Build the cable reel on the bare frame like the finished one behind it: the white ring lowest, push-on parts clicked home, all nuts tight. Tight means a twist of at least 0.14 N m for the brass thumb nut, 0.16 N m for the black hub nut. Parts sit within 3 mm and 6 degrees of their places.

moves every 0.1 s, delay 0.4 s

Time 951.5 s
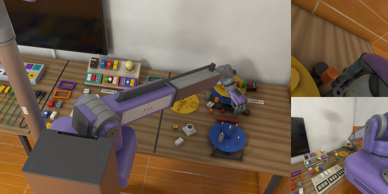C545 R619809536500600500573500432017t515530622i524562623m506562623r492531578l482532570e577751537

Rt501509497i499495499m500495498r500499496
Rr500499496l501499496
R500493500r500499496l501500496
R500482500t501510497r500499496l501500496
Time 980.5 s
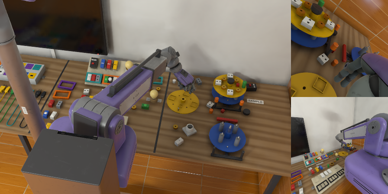C545 R552793557500600499587500451041t515520622i524576623m506576622r491532578l482532570e513738546

hold
R501499499
hold
hold
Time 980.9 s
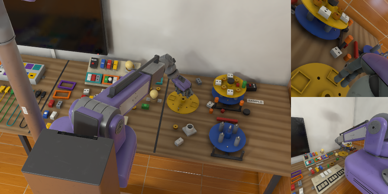C545 R549806560500600500591500458041t515520622i524576623m506576622r491532578l482532570e512748547

hold
hold
hold
hold
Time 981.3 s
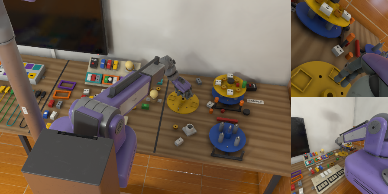C545 R550808560500600500591500458041t515520622i524576623m506576622r491532578l482532570e512749547

R501506499
R501512499
R501517499
R500516499
R500510499
R500504499
hold
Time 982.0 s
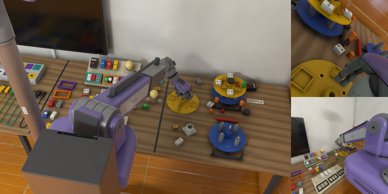C545 R550811559500600500591500457041t515520622i524576623m506576622r491532578l482532570e512751547

hold
hold
Rt500504500i500497500m500497500
R500500500t500505500i500495500m500496500
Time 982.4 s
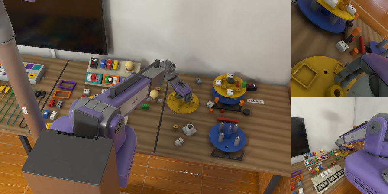C545 R550814559500600500591500458041t515520622i524576623m506576622r491532578l482532570e512755547

Rm500496500
Rt500504500i500495500m500496500
Rt500503500i500495500m500496500
Rt500503500i500495500m500496500
Rt500504500i500495500m500496500
Ri500495500m500496500
